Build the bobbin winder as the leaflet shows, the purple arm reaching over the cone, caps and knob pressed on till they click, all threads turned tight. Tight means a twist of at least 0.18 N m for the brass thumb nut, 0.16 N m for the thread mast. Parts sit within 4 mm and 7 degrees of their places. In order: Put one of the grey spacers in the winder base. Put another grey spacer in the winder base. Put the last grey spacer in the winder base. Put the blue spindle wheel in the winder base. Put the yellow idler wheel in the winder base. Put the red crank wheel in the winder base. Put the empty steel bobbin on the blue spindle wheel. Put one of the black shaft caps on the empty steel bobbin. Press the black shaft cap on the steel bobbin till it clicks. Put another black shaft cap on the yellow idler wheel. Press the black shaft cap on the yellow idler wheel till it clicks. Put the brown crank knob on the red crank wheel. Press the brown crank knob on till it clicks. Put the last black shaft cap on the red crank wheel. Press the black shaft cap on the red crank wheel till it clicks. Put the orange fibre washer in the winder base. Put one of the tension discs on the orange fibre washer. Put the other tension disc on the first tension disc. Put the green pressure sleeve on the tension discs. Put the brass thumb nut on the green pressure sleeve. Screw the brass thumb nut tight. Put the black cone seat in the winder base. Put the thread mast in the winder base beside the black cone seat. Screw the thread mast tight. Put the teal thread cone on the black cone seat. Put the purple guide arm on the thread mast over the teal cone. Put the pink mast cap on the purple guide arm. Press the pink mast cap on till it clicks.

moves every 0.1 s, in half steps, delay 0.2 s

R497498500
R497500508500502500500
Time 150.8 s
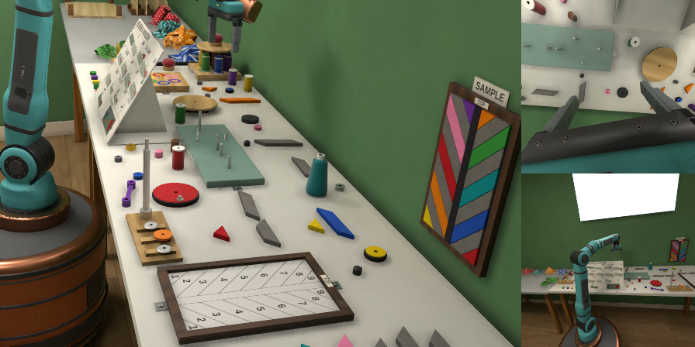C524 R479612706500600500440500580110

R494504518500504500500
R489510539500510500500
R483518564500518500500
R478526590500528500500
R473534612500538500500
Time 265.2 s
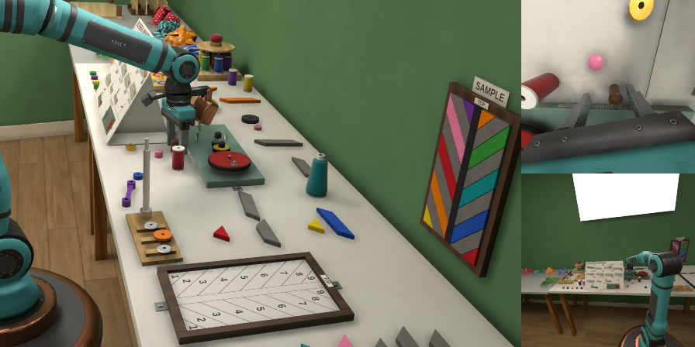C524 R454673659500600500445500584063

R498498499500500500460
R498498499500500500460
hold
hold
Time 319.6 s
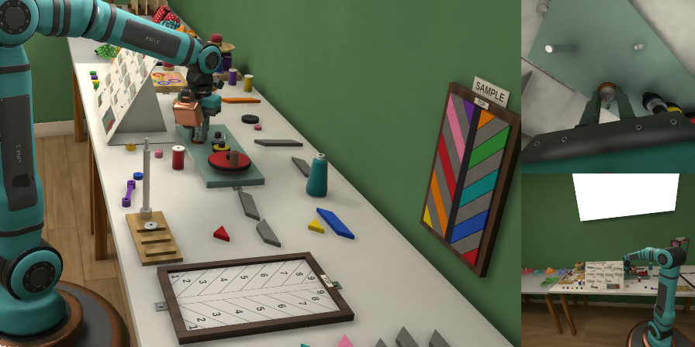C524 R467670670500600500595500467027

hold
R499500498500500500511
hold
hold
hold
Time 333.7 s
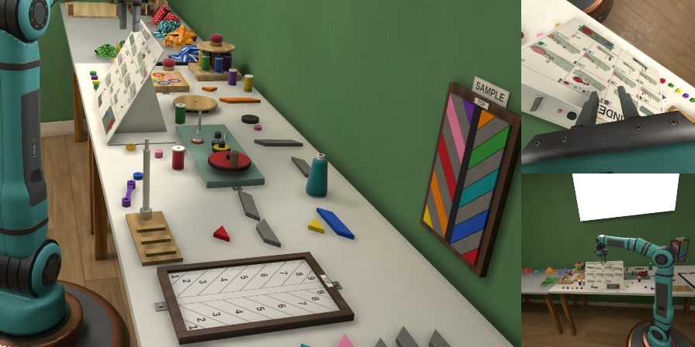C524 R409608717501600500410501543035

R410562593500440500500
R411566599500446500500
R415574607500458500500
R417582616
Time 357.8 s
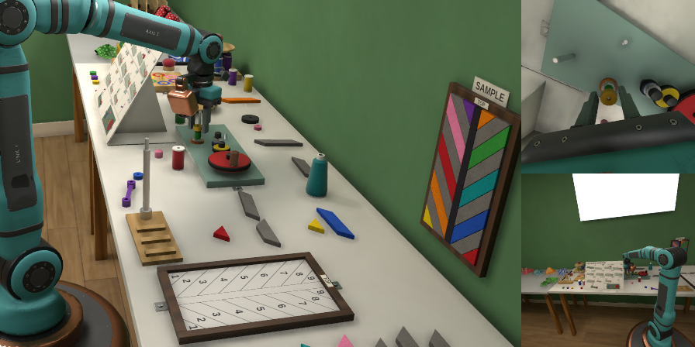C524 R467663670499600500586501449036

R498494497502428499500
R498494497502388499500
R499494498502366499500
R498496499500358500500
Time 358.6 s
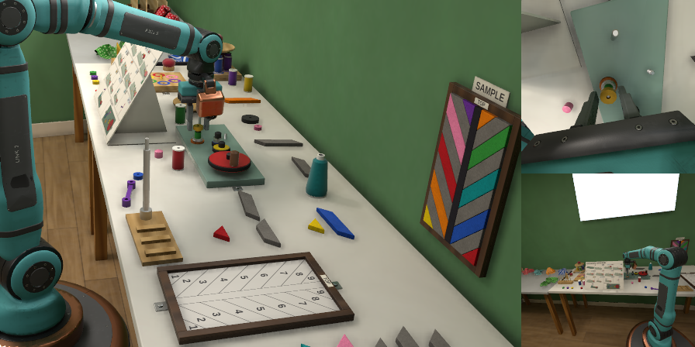C524 R467662670499600500590501544036

R499498499500356500500
R500498500500356500500
R500498500502358499500
R498498498502358500500
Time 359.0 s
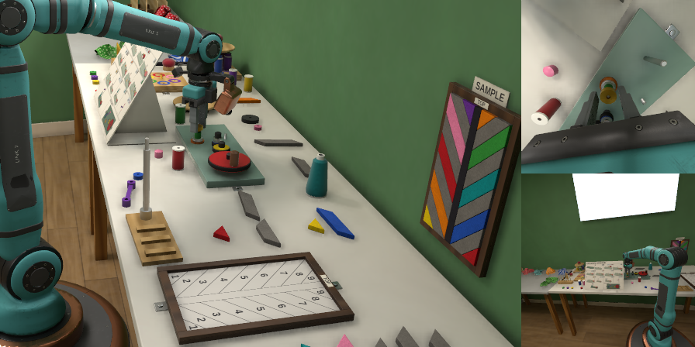C524 R467662670500600500530500595036

R498498498502356500500
R498498498500356500500
R498498499500356500500
R498498499501356498500
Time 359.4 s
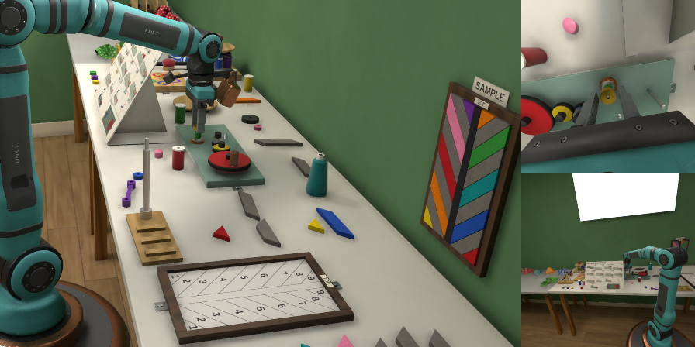C524 R467662670500600500452500588036

R499496499501356499500
R499496498502356499500
R499498498500358500500
R500498498500358500500
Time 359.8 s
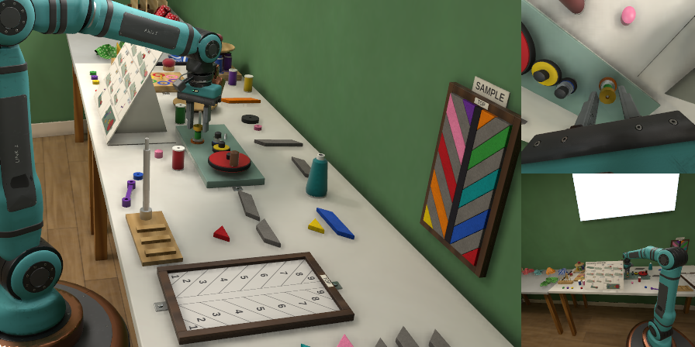C524 R467662670500600500404500526036

R500498498500356500500
R500498498500356500500
R498498499500356500500
R498498499500356500500
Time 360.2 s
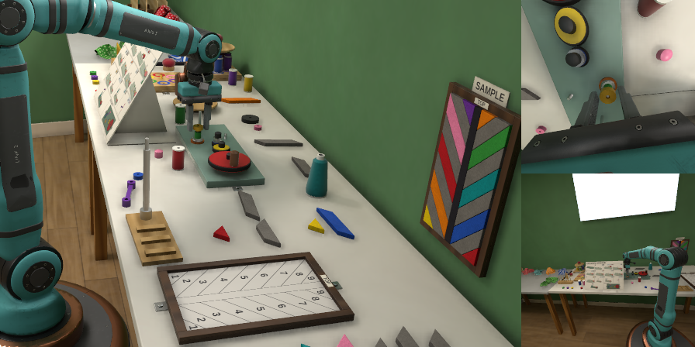C524 R467662670500600500414500449036

R499498499500356500500
R499498498500356500500
R499498498500374500500
R498498500500414500500
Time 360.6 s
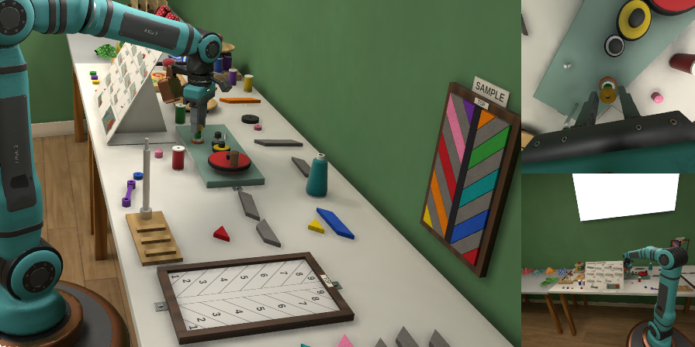C524 R467662670500600501477501403036

R498498500500458500464
hold
hold
hold
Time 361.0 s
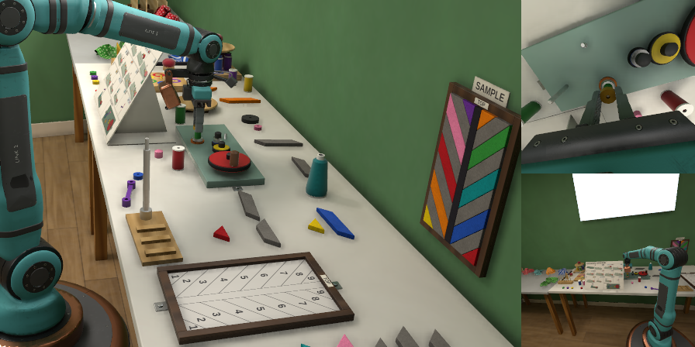C524 R467662670500600501524501403025

R498498500500516500500
R498498500500558500500
R498498500500600500500
R500498500500630500500
R500498500500640500500
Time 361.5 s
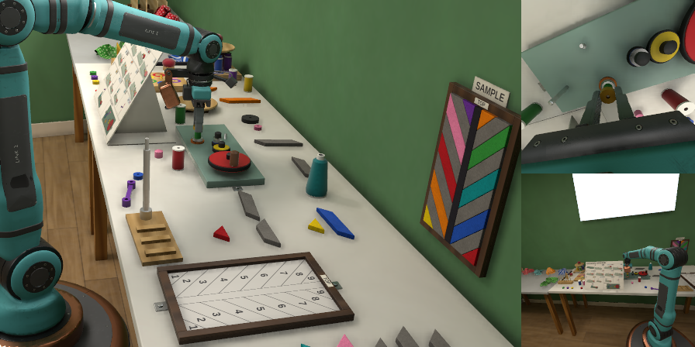C524 R467662670500600500516501401025

R500498498500642500500
R499498498498644501500
R499498498498644501500
R499498499499644501500
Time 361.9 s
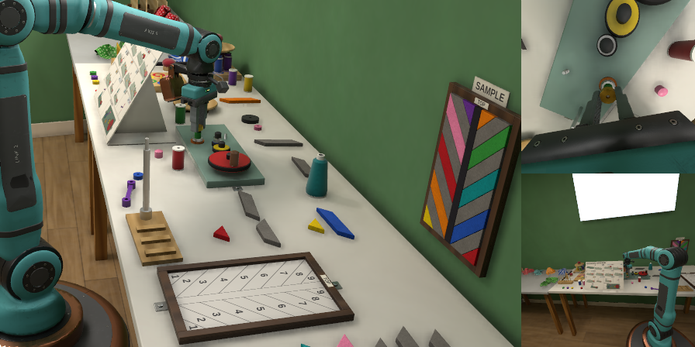C524 R467662670500600500445500416025

R498498499500644500500
R498498499500644500500
R498498498500644500500
R498498498500644500500
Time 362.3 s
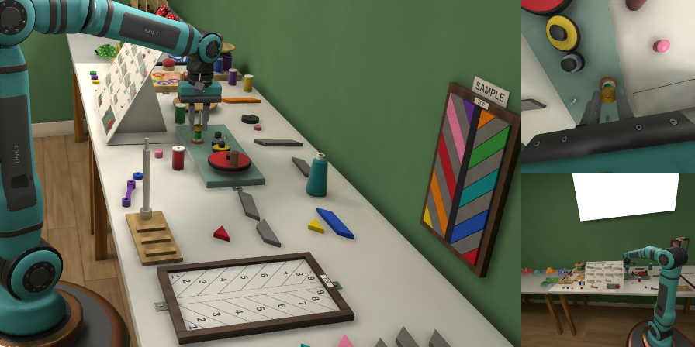C524 R467662670500600500402500482025

R498498498500644502500
R497498499501644502500
R499498498500642500500
R499498499500642500500
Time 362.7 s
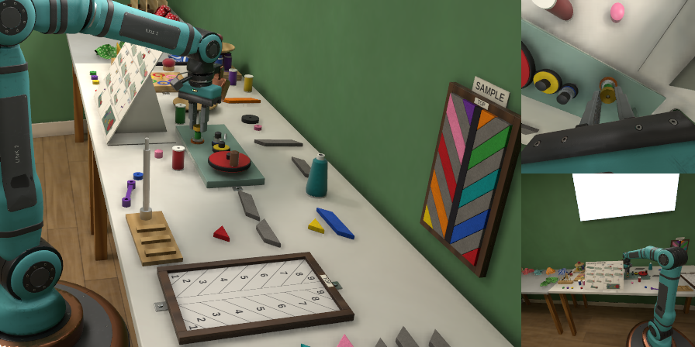C524 R467662670500600500419500558025

R498498499500644500500
R498498499500644500500
R498498500500644500500
R498498500500644500500
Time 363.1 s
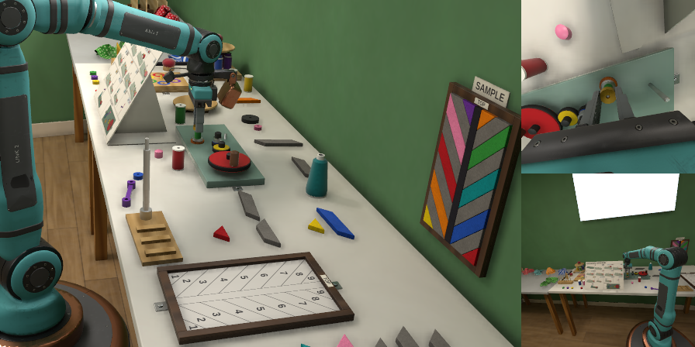C524 R467662670500600500485500599025

R498498499500644500500
R497498499500644500500
R497498500500644500500
R497498500500644500500
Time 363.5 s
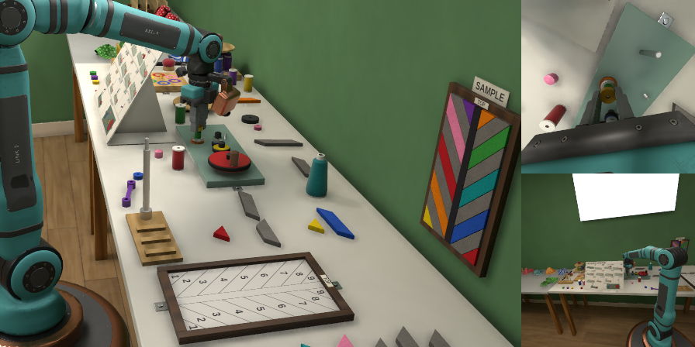C524 R467662670500600500562500579025

R498498499500644500500
R498498499500644500500
R498498500500636500500
R498498500500598500500
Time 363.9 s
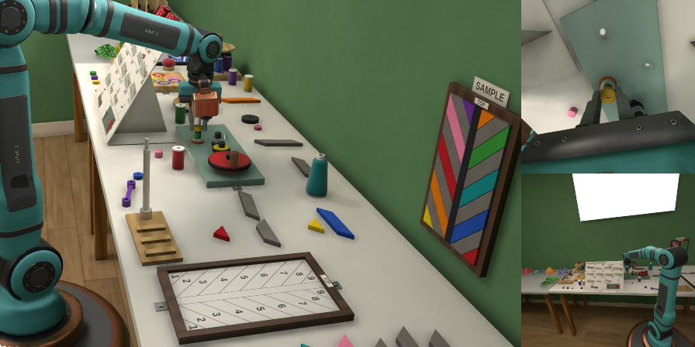C524 R467662670500600500599500510025

R498498501500554500500
R498498501500520500500
hold
hold
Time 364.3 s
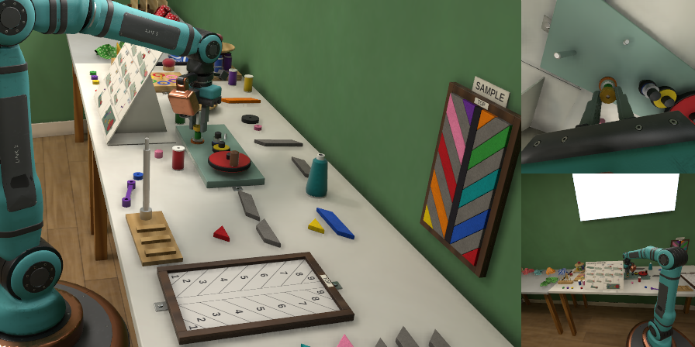C524 R467662670500600500587500451025

hold
R498498501500498500511
hold
R499498498
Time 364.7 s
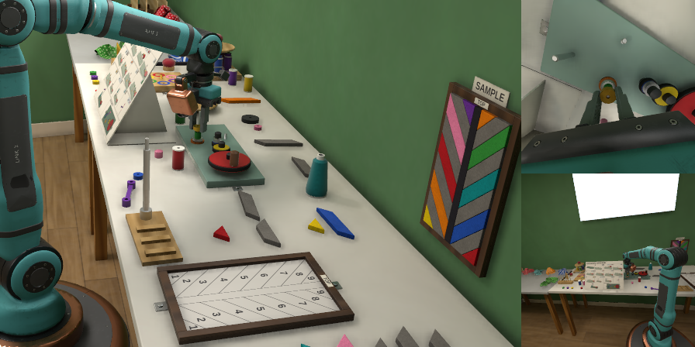C524 R467662670500600500586500448025

hold
R498498497500476500500
R499498498500434500500
R499498498500392500500
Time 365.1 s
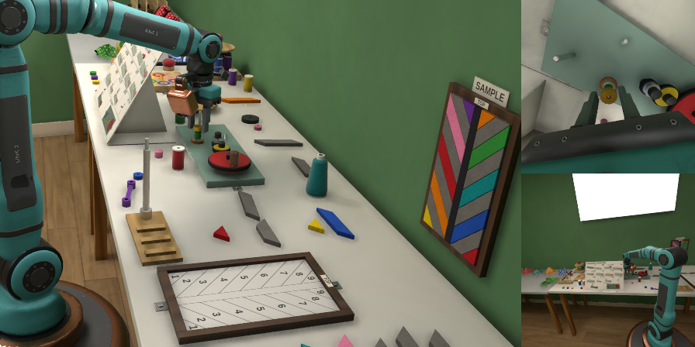C524 R467662670500600500586500449036

R499498498500368500500
R499498498502358499500
R498498498502356500500
R498498500502356500500
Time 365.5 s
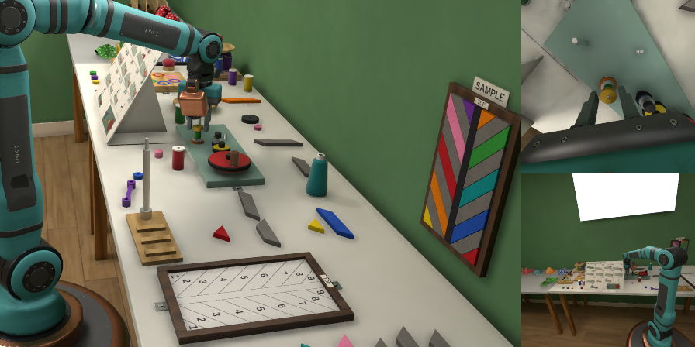C524 R467662670500600500600500493036

R498498499501356498500
R498498499501356498500
R499498499501356499500
R499498498500358500500
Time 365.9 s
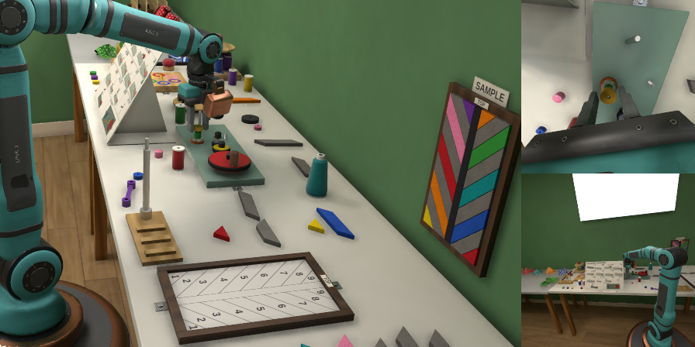C524 R467662670499600500574500567036

R499498498500358500500
R500498498500356500500
R498498498502356500500
R498498500502356498500
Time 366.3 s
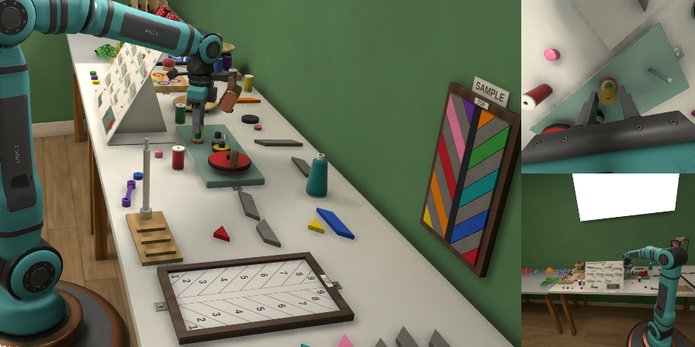C524 R467662670499600500503500600036

R498498499503356499500
R498496499501356498500
R500496497500356500500
R499498498500358500500
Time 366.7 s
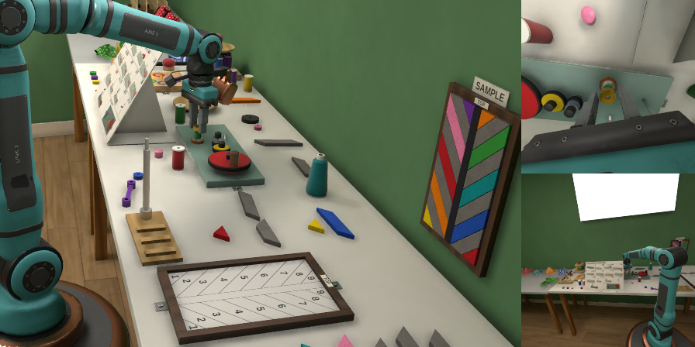C524 R467662670500600500430500571036

R499498498500358500500
R500498500500356500500
R500498498500356500500
R500498498500356500500
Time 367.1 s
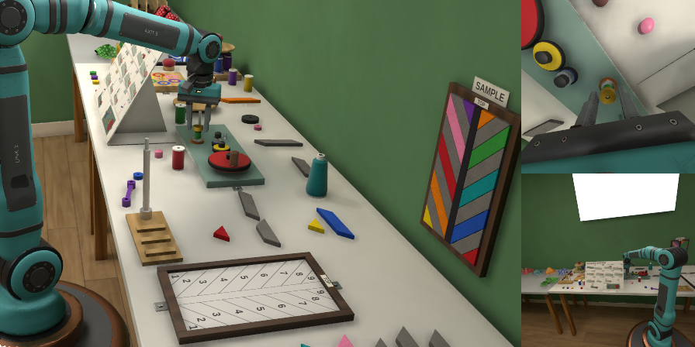C524 R467662670500600500400500499036

R499498497500356500500
R498498499500356500500
R499498499500356500500
R497498499500356500500
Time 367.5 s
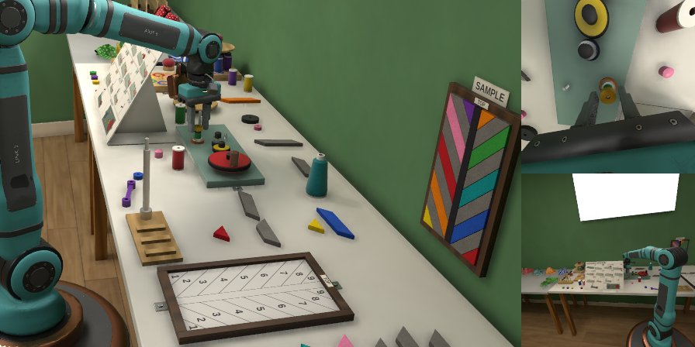C524 R467662670500600500432500427036

R499498498500370500500
R498498500500410500500
R500498500500454500464
hold
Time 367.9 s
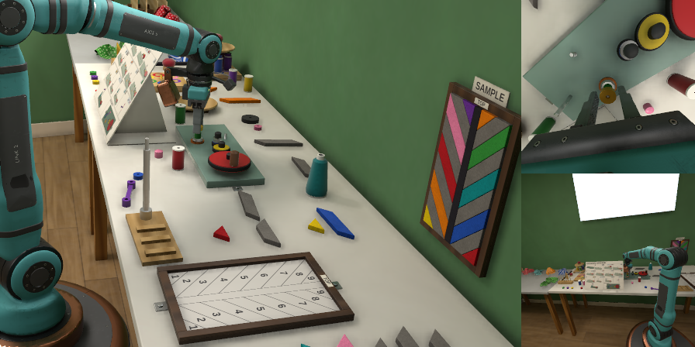C524 R467662670500600500504500400036

hold
hold
R498498500500514500500
R498498500500554500500
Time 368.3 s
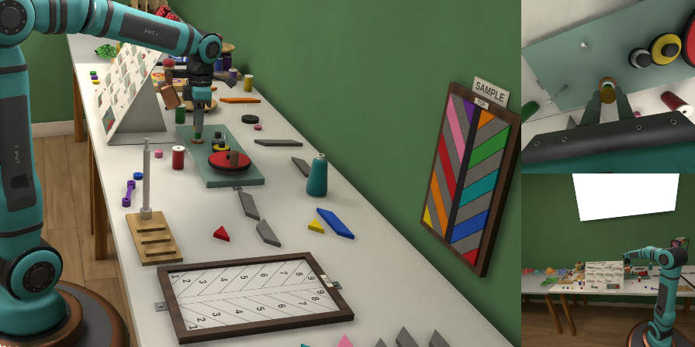C524 R467662670500600500525500403025

R498498500500596500500
R498498500500628500500
R498498498500640500500
R500498498500644500500
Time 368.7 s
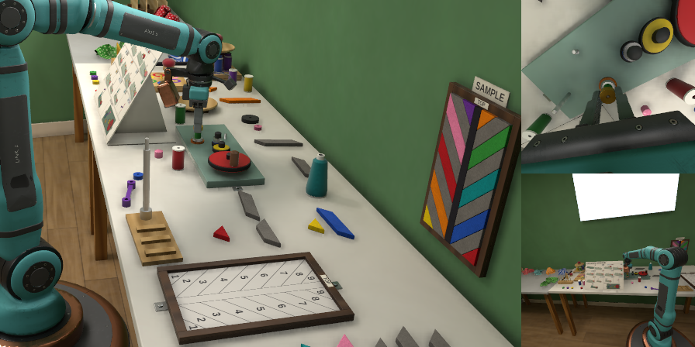C524 R467662670500600500494500400025

R499498498500644500500
R499498498500644500500
R499498499500644500500
R498498499500644500500
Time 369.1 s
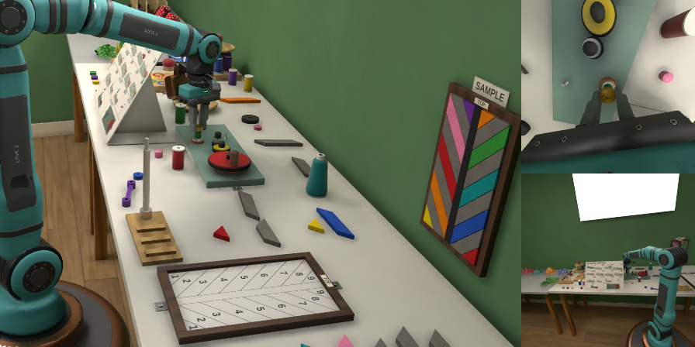C524 R467662670500600500424500435025

R499498497499644502500
R498498498500642502500
R498498498500644502500
R498498498500644500500
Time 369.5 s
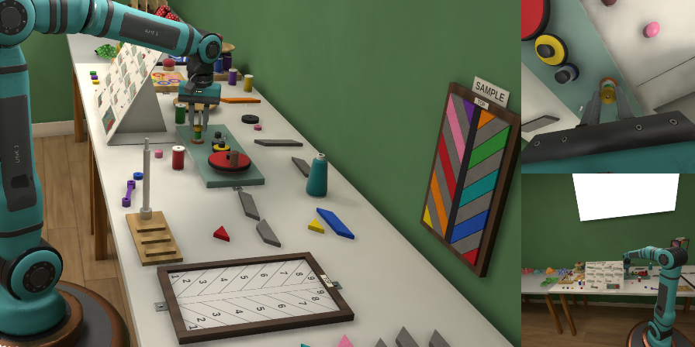C524 R467662670500600500401500510025

R497498499500644500500
R497498499500644500500
R497498497500644500500
R497498498500644500500
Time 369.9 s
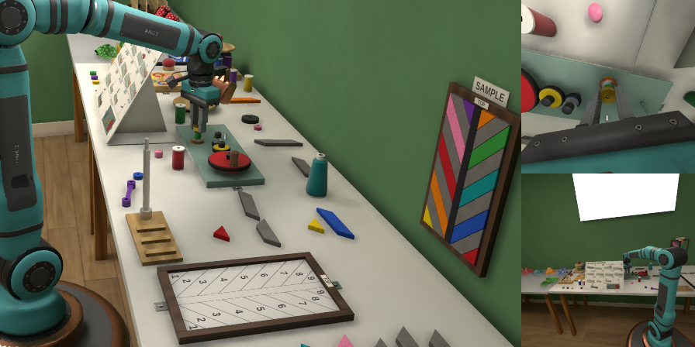C524 R467662670500600500438500579025

R496498499500644500500
R498498500500644500500
R498498498500644500500
R498498499500642500500
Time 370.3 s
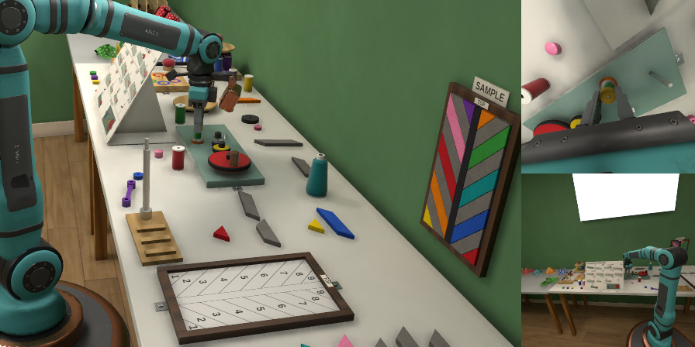C524 R467662670500600500514500599025

R497498499500642500500
R497498500500644500500
R497498500500644500500
R497498501500644500500
